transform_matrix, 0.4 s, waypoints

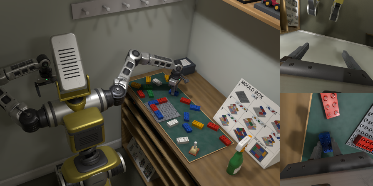R 173 -691 32, 0 0 -100, -53 85 0, 31. L 333 73 175, 0 0 -100, 0 100 0, 110. Base. Camera -1031 236 1216, 68 -38 -63, -46 -89 3
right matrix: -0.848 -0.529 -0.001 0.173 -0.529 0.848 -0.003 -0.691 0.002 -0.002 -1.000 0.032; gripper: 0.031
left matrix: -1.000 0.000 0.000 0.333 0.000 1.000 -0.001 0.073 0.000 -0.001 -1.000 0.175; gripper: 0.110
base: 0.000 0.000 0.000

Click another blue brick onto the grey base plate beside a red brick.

right matrix: -0.891 -0.453 0.000 0.160 -0.453 0.891 -0.004 -0.673 0.002 -0.004 -1.000 0.072; gripper: 0.021
left matrix: -1.000 0.000 0.000 0.334 0.000 1.000 -0.001 0.074 0.000 -0.001 -1.000 0.176
